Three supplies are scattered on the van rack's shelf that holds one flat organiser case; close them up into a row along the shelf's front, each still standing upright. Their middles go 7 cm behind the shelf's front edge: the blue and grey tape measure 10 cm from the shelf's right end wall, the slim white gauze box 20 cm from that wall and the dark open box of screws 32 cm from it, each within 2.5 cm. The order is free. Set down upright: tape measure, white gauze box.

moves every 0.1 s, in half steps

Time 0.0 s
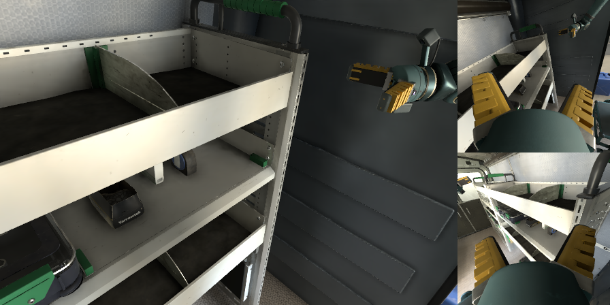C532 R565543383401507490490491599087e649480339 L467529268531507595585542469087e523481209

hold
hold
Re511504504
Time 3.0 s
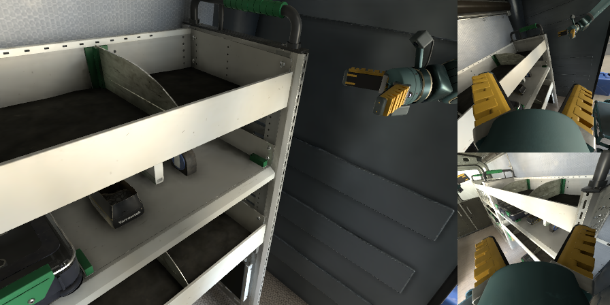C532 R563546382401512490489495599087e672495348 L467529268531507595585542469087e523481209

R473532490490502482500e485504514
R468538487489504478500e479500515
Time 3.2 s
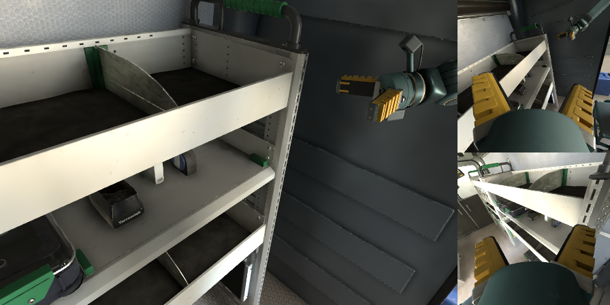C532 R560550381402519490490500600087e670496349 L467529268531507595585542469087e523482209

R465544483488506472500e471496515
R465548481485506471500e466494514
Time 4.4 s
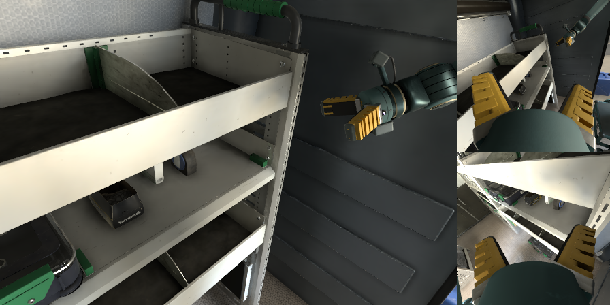C532 R553559377407537492496511599087e663495353 L467529268531507595585542469087e523482209

R496504501499512486500e490482484
R498506498499522476500e484470473
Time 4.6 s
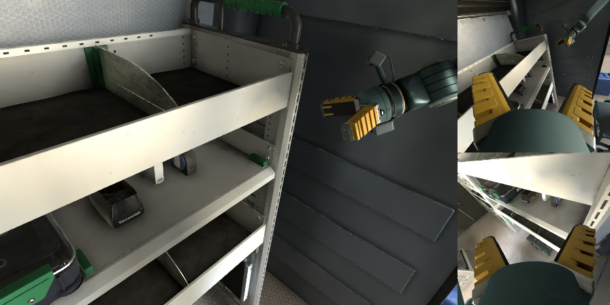C532 R553560377410543497503511599087e662494351 L467530268531507595585542469087e523482209

R502506500501530469500
R505502503503538467500e471450451
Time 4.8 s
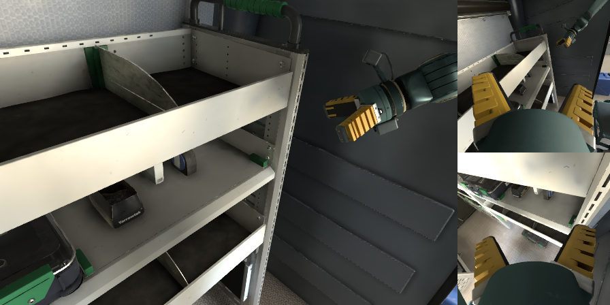C532 R553560378416554508516510598087e659489347 L467529268531507595585542469087e523482209

R510498506505544468500
R517490511510546473500
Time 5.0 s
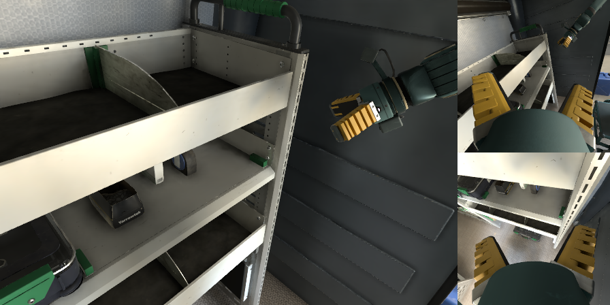C532 R554560378425562523533505594087e656484341 L467529268531507595585542469087e523482209

R520484508514546478500e470456439
R522480507515542484500
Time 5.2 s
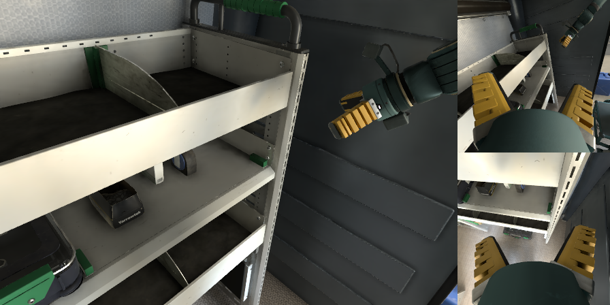C532 R556558379435566538548497587087e653479335 L467529268531507595585542469087e523482209

R518480506514534491500
R513486503509524494500
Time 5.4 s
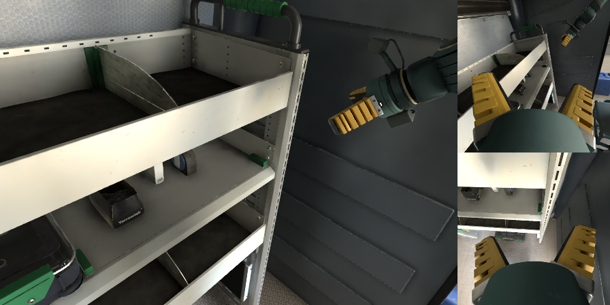C532 R558556380442565548558492581087e651476330 L467529268531507595585542469087e523482209

R507492503503512497500
R502496502502504500500
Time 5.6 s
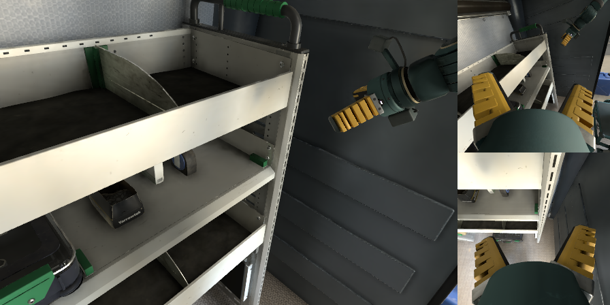C532 R559555380444565551561490579087e650475328 L467529268531507595585542469087e523482209

hold
hold
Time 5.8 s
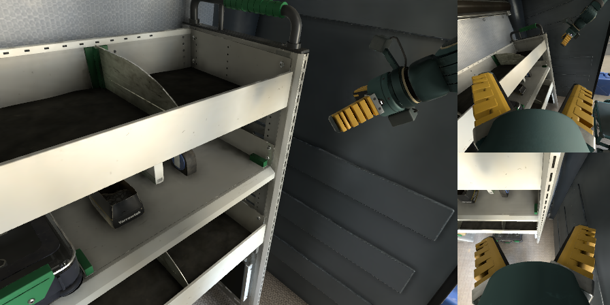C532 R559555380444565551561490579087e650475328 L467529268531507595585542469087e523482209

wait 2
R498502500
R494502499498500502500e498504511
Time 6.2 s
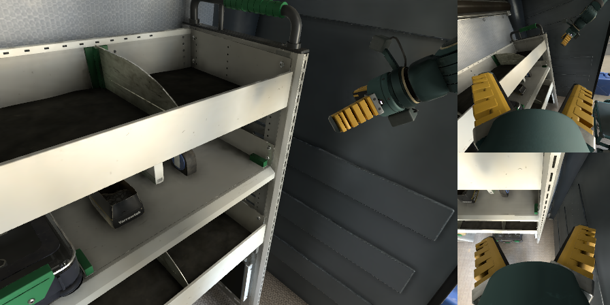C532 R559555380444565551561490579087e650475328 L467529268531507595585542469087e523482209

R487504499e497506515
R483504498499502504500e497510523
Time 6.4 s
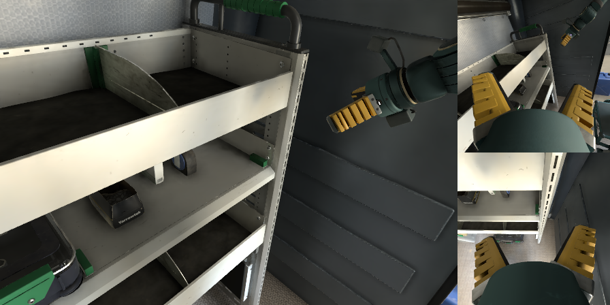C532 R558556380443565551561491579087e650476330 L467529268531507595585542469087e523481209

R479508497e494514530
R474512496501502504500e489514533
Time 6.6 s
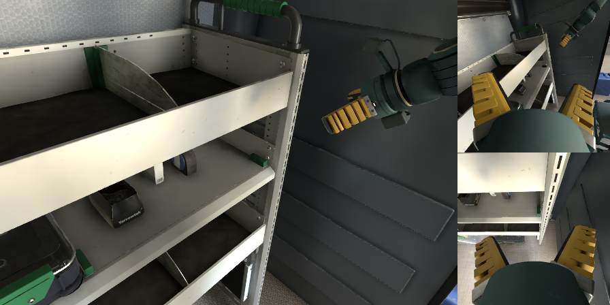C532 R555556380443564551562493578087e649477333 L467529268531507595585542469087e523481209

R468516493e482516537
R465518489498500502500e478518538
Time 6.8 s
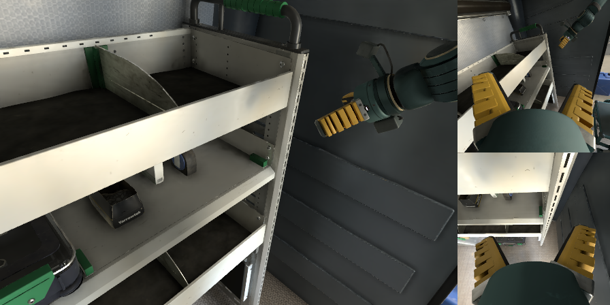C532 R552558379442563552562493578087e648479337 L467529268531507595585542469087e523482209

R462520488498500502500e473518537
R462524484e465518535
